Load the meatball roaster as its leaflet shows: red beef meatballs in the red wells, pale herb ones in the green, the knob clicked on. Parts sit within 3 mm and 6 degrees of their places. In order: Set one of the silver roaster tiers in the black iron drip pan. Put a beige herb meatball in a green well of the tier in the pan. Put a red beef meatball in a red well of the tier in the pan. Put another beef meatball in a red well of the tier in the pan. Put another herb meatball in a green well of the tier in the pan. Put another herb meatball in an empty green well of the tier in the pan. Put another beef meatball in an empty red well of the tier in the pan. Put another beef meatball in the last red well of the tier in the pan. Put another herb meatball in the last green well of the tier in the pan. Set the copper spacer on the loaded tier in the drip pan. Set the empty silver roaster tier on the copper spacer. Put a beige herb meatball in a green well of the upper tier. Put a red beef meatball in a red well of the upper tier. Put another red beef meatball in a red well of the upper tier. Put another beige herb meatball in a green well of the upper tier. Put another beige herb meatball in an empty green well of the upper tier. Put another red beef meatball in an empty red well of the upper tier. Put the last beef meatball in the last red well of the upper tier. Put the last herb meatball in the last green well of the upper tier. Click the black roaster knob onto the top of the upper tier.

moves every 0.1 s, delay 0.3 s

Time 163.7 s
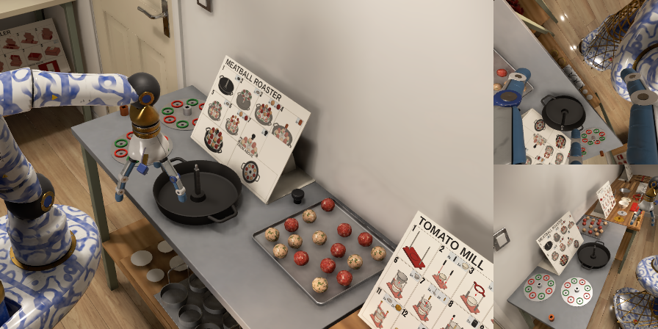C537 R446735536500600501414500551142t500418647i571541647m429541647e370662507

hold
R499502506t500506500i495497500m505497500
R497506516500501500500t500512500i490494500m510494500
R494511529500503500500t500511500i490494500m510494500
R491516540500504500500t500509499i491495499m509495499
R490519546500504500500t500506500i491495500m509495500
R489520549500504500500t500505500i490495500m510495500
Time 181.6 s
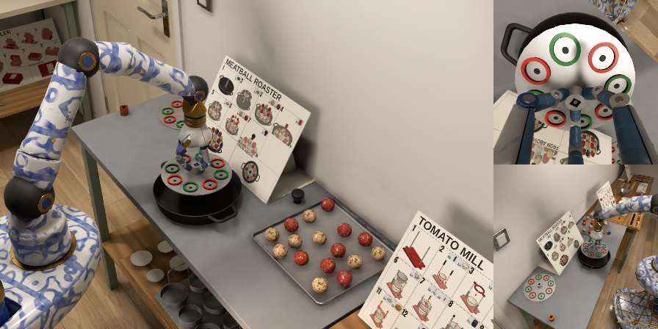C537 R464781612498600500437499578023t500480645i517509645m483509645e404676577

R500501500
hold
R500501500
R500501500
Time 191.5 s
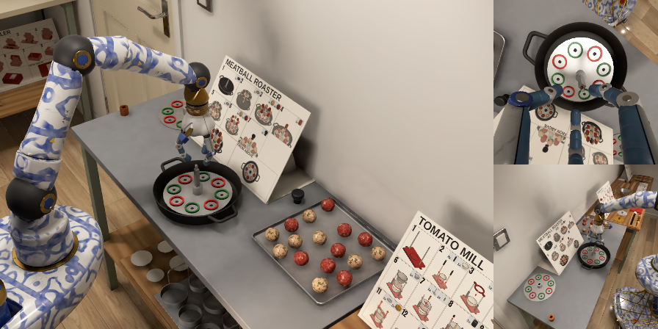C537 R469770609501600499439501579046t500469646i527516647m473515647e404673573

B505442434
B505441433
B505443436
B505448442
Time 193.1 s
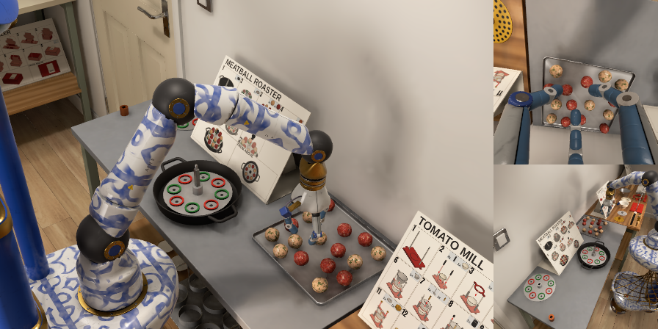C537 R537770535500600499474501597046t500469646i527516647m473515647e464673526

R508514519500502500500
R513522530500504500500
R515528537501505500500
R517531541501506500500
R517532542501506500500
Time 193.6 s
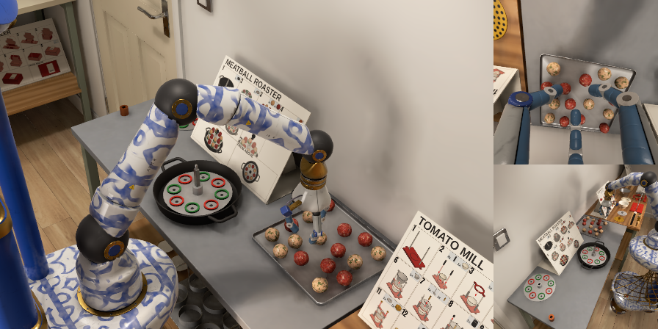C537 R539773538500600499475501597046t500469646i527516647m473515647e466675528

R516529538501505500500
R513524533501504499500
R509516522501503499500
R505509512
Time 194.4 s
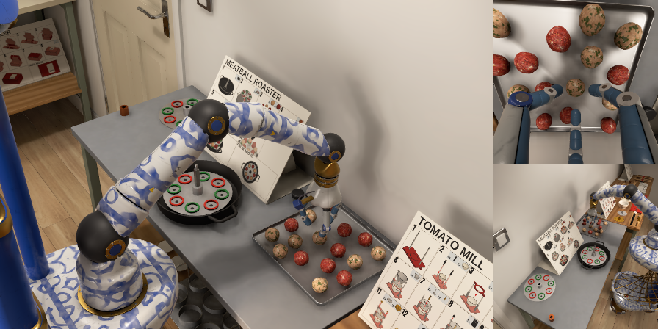C537 R549793565499600500487500599046t500469646i527516647m473515647e479696543

R500509500
R501518500
R501523499
R501522499t500502500i498499500m503499500
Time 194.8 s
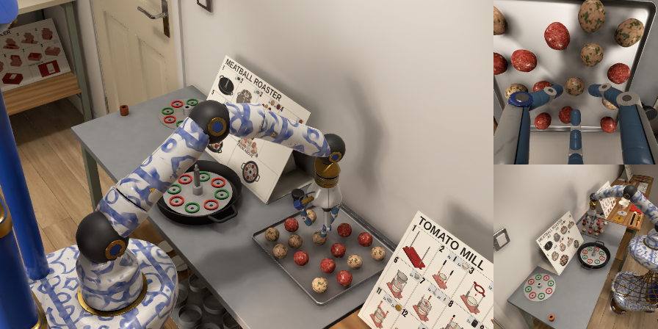C537 R550794566499600501487499599046t500469646i527516647m473515647e480697543

R500516500t500505500i496498500m504498500e503509505
R500510500m504498500
R500504500t500505500i496498500m504497500
Rt500505500i496497500m504498500
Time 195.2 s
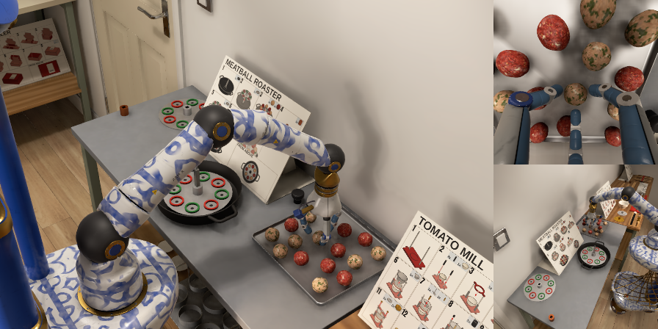C537 R550802565499600501487499599045t500469646i527515646m474515647e482701544

Rt500502499i497498499m503498499
Rt500505498i492495497m507496497
R499499500t500506497i491494496m508496496
R497489501m507496497
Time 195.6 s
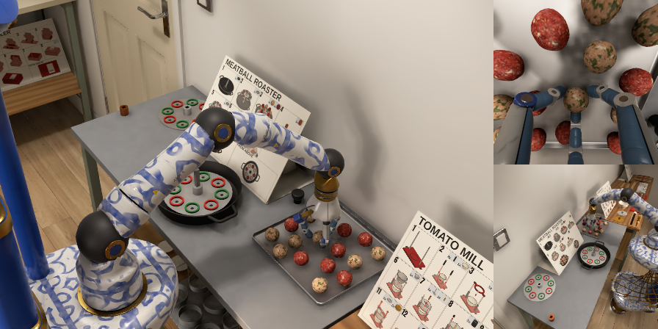C537 R550805565499600501487499599036t500475647i523514647m478513647e482702545

R492479504
R478473511500501500500
R463473518t500505498
R455475522499503500500
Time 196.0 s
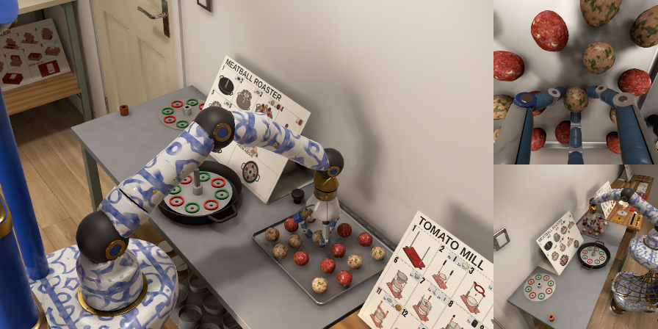C537 R549803566499600501487499599034t500475646i522513646m480512646e481701544

R452479523499506501500t500507498i490495496m508496497
R450482524500506501500t500508497i489494495m509495496e462477508
R449483525500505501500m510495496
R449484525499504501500i489493495
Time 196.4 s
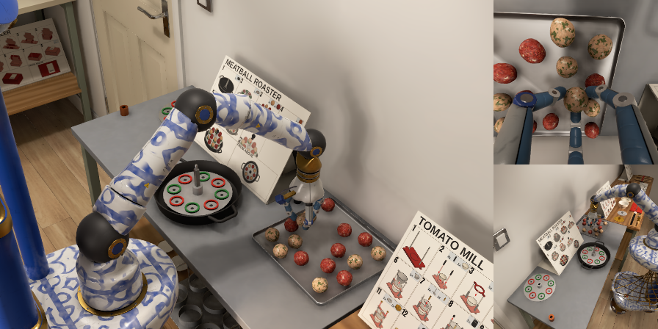C537 R539794571500600501489499599033t500475646i522513646m480512646e470689546

R450484524499504501500
R450484524499504501500
R450484524499504500500
R450484525500504500500
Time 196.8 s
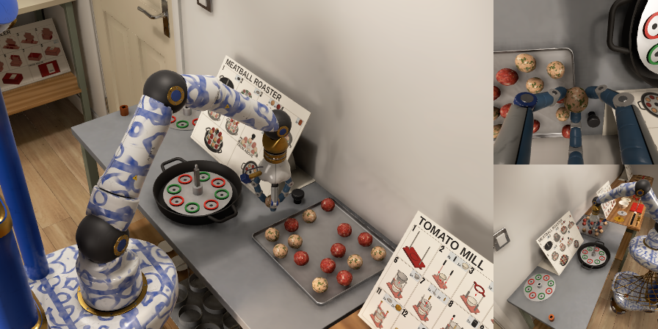C537 R515785582500600501497499600033t500476646i522513646m480512646e454680548

R450484524500504501500
R450484524500504501500t500507498i490494496m508495497
R450484524499504501500t500508497i489494495m509494496e473494498
R450485525499505501500e474496499
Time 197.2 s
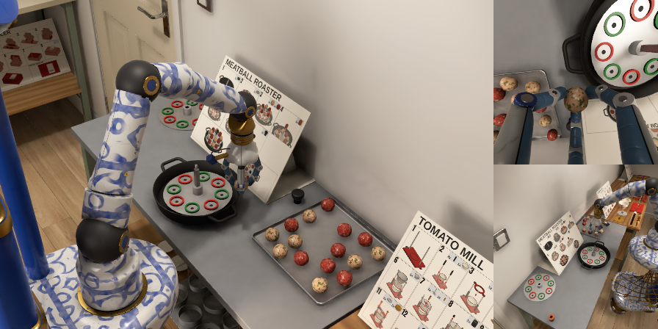C537 R494779592500600501504499600033t500476646i522513646m480512646e441674546

R450487525500505500500e477497499
R451493525500505500500e479499501
R451500524500505501500e480503506
R457513521500504501500
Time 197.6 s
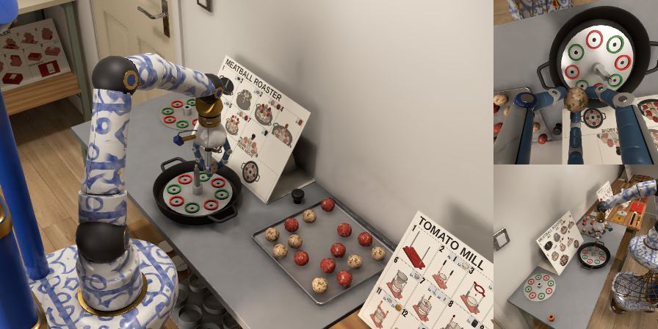C537 R472772602500600500510500599033t500476646i522513646m480511646e429671544

R466523517
R478529511
R488529506
R495523502
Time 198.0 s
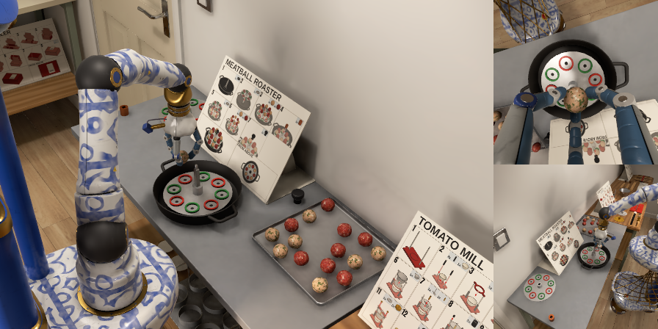C537 R452772612500600500517500599033t500476646i521513646m480511646e421672547

R499516501
R500509500t500506498i492494497m508496497
R500505500t500505498i494495497m506498497
R500503500
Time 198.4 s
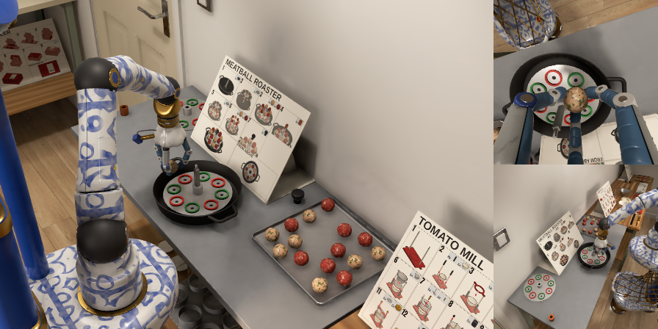C537 R445783615499600500517500598033t500476646i521513646m480511646e419676552

R500502500m506497498
R500501500m505497498
R500501499
hold
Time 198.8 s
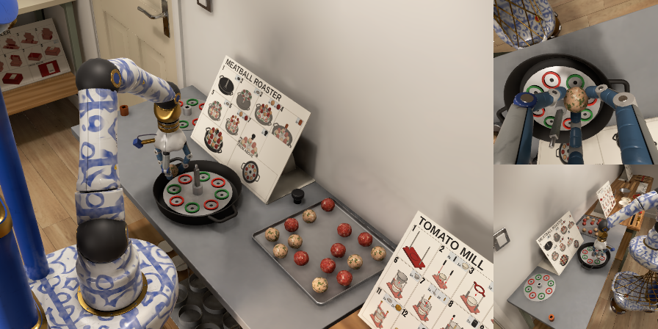C537 R445787615499600501517500598033t500475646i522512646m480512645e419677554

hold
hold
R501511500
R502522500
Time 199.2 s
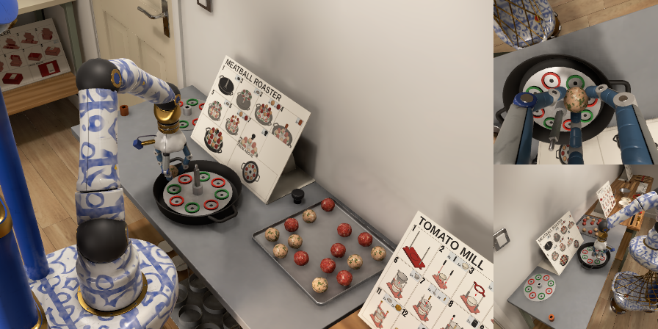C537 R445788615499600501517500598033t500475646i522512646m480512646e419677554

R502527500
R501524500t500504499i494497498m504497499
R500517500t500501499i498499499m501499499
R500509500t500499500i501500500m500501500
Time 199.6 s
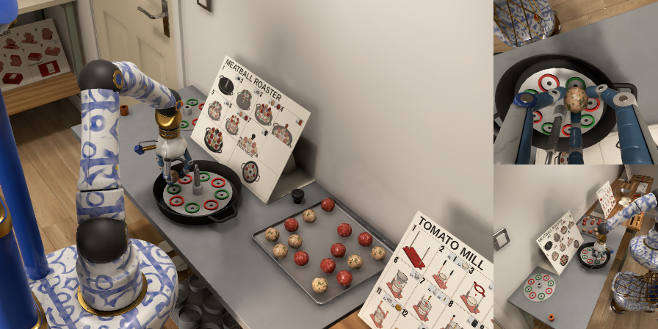C537 R446794615499600500517500598033t500475646i522512646m480512646e420679556

Rt500499500i501500500m499501500
R500500500t500498500i502501500m499501500
Rt500498500i502501500m498501500
Rt500497500i502501500m498501500
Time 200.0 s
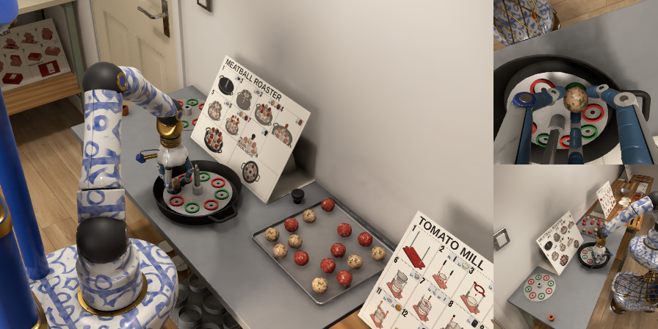C537 R446800615499600500517500598036t500474646i523513646m479512646e420683560

Rm497502500
R500498500t500498500m497502500
R500488500i501501500
R501476499m498501500
R503462498
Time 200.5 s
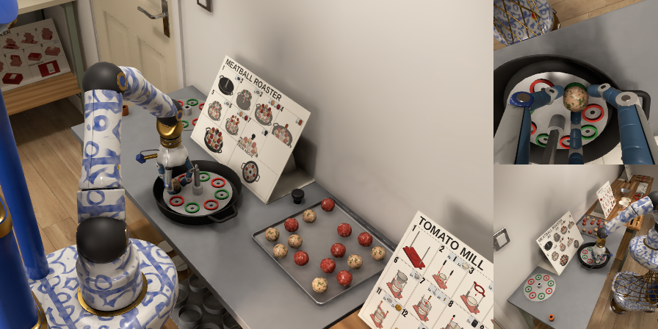C537 R446800615499600501517500598042t500471646i526514646m477514646e421683560

R506453497t500499500e497482479
R514450494m499500501e500482478
R522453490499499500500
R530466486499495500500
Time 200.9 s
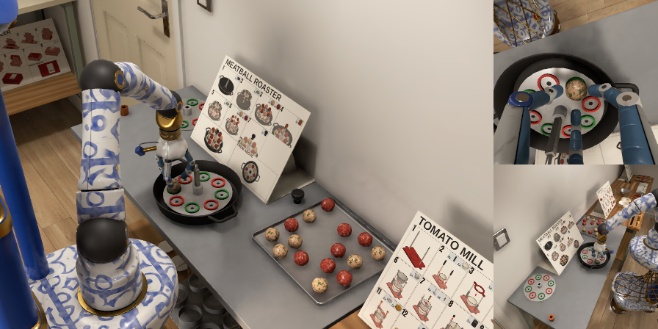C537 R446791615499600501517499598045t500470646i527515646m474515646e420678555

R535480484500491500500
R540494482500486500500
R544503480500483500500
R547511480500484500500
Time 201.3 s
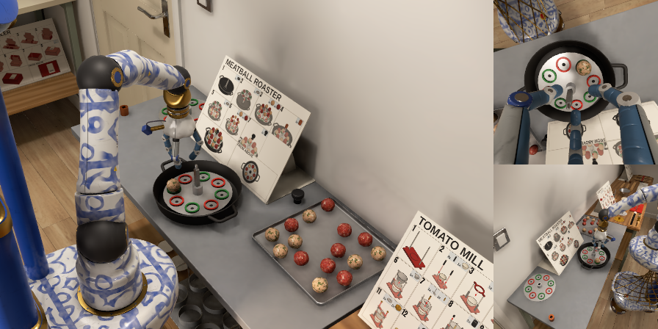C537 R455772611499600501514499599046t500469646i527515646m473516647e423671546

R548516479500486500500
R548518479500487500500
R548518478500487499500
R548517478500487499500e526511506
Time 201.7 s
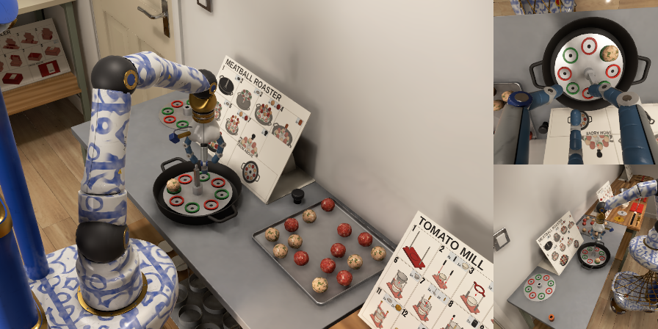C537 R473772603499600501493499600046t500469646i527515646m473515647e432671545

R548518478500487499500e527513505
R548518479501487500500e530514503
R549518478501487500500
R549517478501487499500
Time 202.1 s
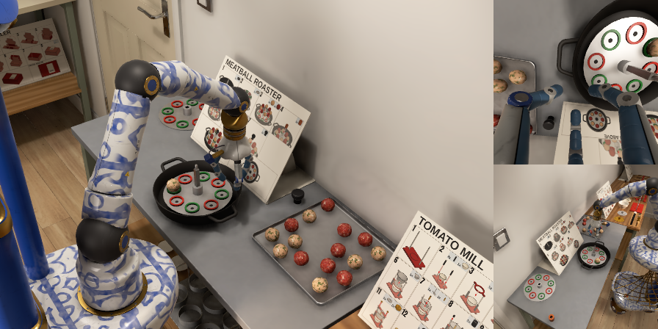C537 R494780595499600500473499596046t500469646i527515646m473515647e443675547

R547517479500487499500
R543515481500488499500
R536514484501490499500
R524509489501493499500
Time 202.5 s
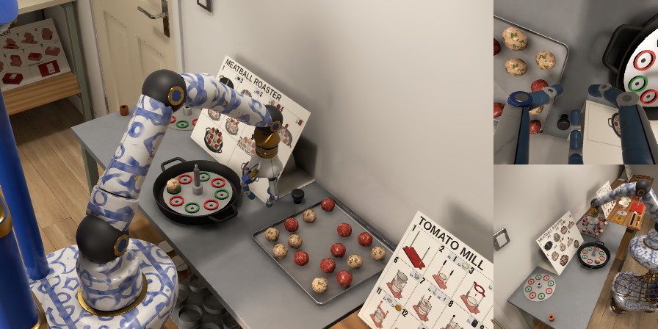C537 R514788586498600501455499589046t500469646i527515646m473515647e457682548

R513504494
R506502497500499499500
hold
R501500500
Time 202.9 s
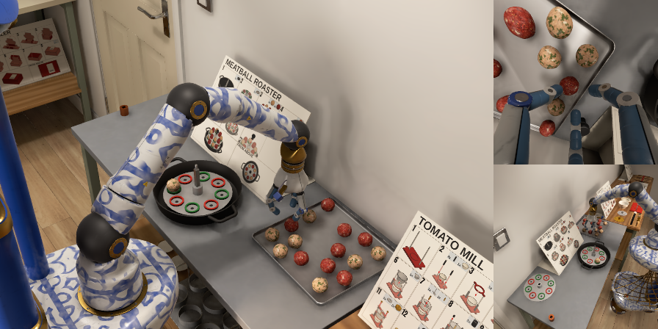C537 R529793579499600501442499582046t500469646i527515646m473515647e468688546

R500499500500500500500
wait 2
R500509500
R500517499
R499522499
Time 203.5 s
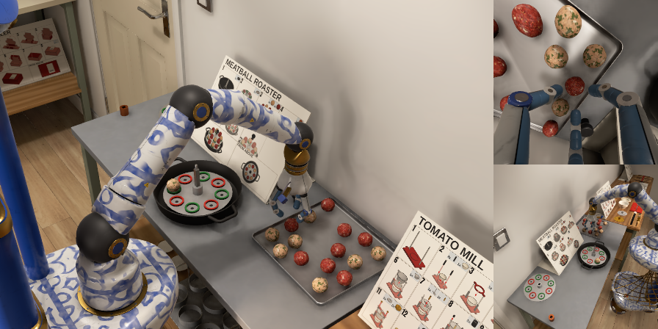C537 R531794578499600501442499581046t500469646i527515646m473515647e470689546

R499520499t500502501i498499501m503498500
R499516500t500504501i497498501m505497500
R500510500t500505500i496498500
R500504500t500506500i495497500m505497500
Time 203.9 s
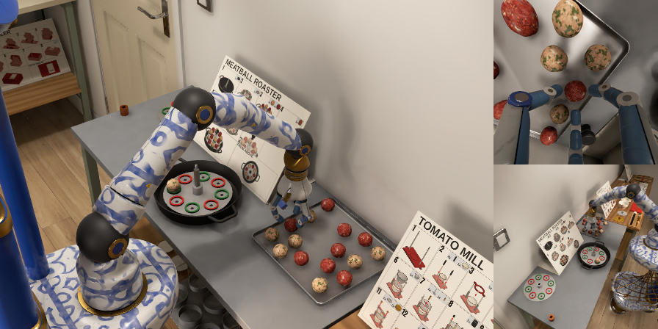C537 R531800578499600501442499581046t500469646i527515646m473515647e471691547

Rt500502499i497499499m502499499
Rt500505498i494497497m506497497
Rt500507497i491495496m509495496
R500499500
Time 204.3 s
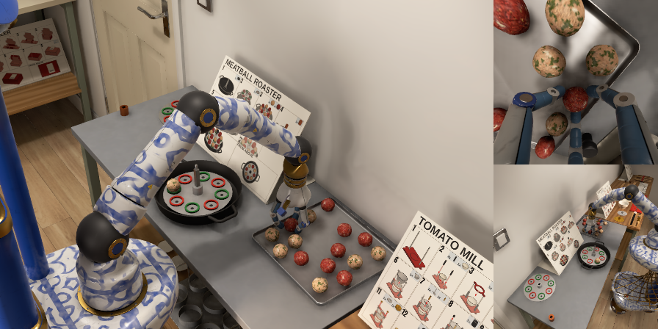C537 R531805578499600501442499581037t500473647i523513647m477513647e473694548

R498490502
R494479506i493496498
R482474516500501500500e480486504
R471475527500502500500i493496497m508495497e474486509
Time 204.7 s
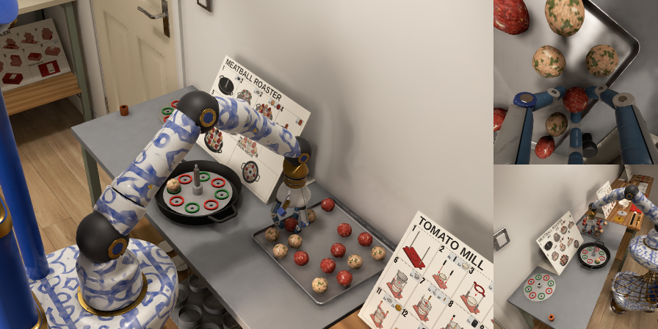C537 R531805578499600501442499581035t500474646i521513646m478513646e473694548

R464478535500504500500e471487511
R461481536499506500500
R460485537499506501500t500507498m509495497
R460486538500506501500t500508497i491495496m510494496
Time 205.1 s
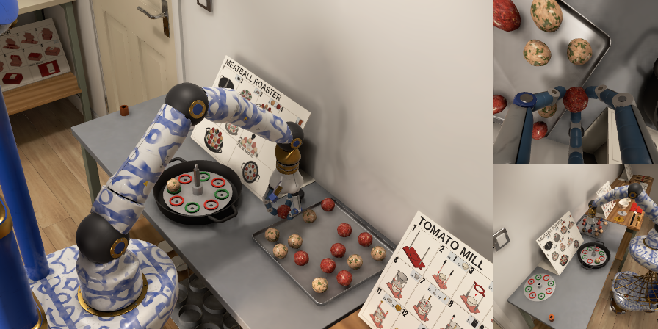C537 R526797583499600501442499582034t500474646i522513646m478512646e465688549

R460487537500505500500t500509497i490494496m511493495
R459486536500505500500i489494496m512492495
R457486535500506500500
R457486534500506500500e474499510
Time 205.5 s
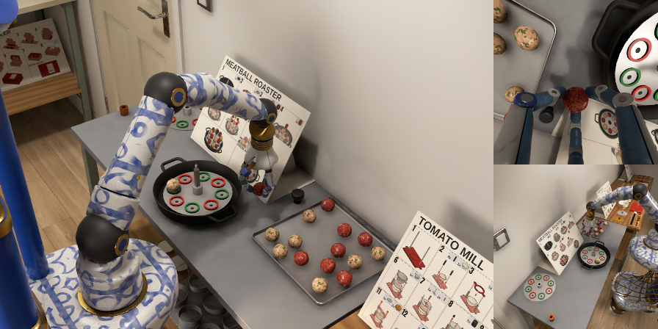C537 R507788600499600501450499587034t500475646i521512646m478512646e454685554

R454487531500505501500e474500509
R452487528500504501500e475498506
R451487521500504500500e474495502
R450489516500504500500t500508497i492495496m510494496
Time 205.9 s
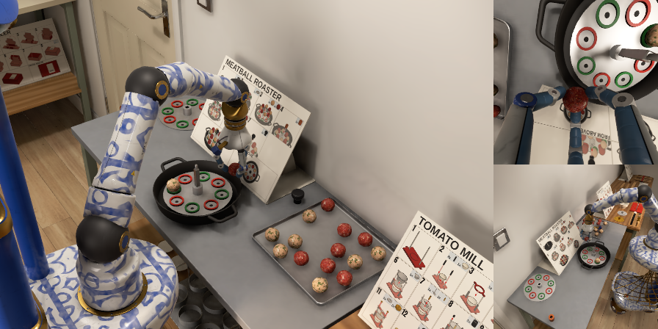C537 R489782615500600500457500590034t500475646i521512646m478512646e443684557

R451496511500504500500t500506497i494496497m508495496
R456503507500504501500
R467513505500503501500
R480520503t500507498m508495497
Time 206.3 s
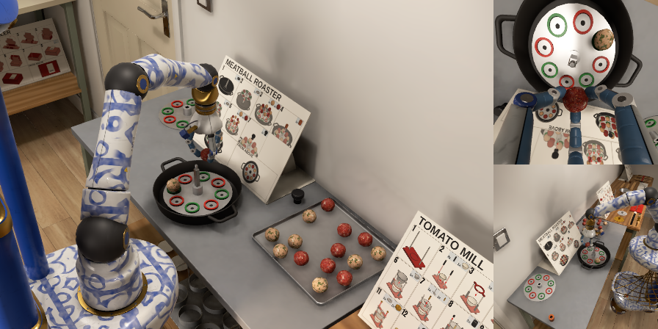C537 R468777624500600501463499593034t500475646i521512646m478512646e432682559

R490520501
R497516500
R499509500
R500505500
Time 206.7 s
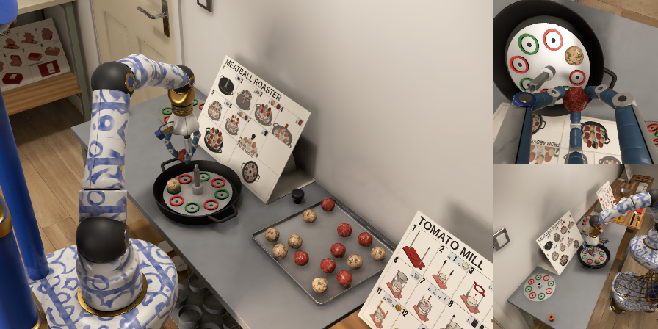C537 R454781626499600501467499594034t500474646i522512646m479512646e425682559

R500503500
R501502500
R500501500
R500501500
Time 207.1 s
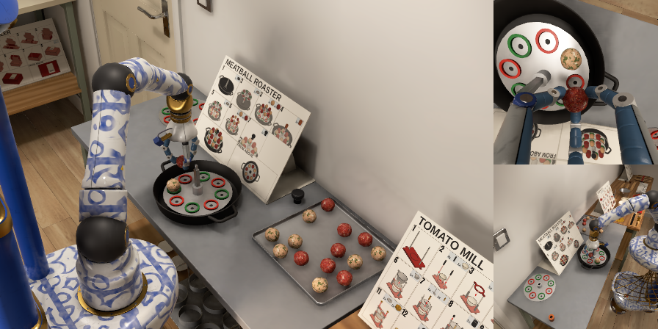C537 R452787627499600501467499594034t500474646i522512646m478512646e425684561

hold
hold
hold
R501510501
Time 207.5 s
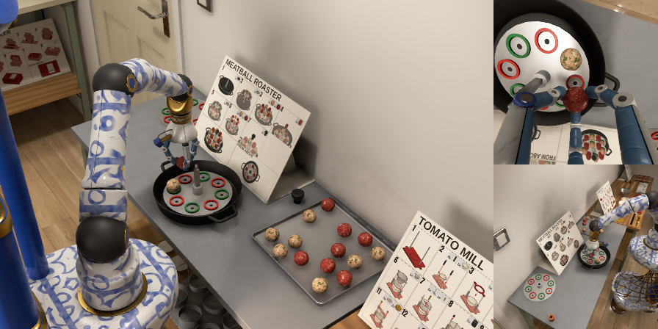C537 R452788627499600501467499594034t500474646i522512646m478512646e426684561

R501522501
R501527501
R500524501t500505498i495497498m506496497
R500516500t500502499i498499499m502498499
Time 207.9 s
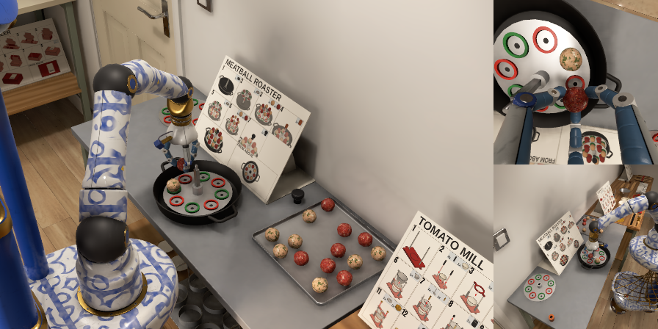C537 R453791627499600501467499594034t500474646i522512646m478512646e426685562

R500508500t500499500i501500500m499500500
Rt500499500i501501500m499501500
Rt500498500i502501500m498501500
Rt500498500i502501500m498501500
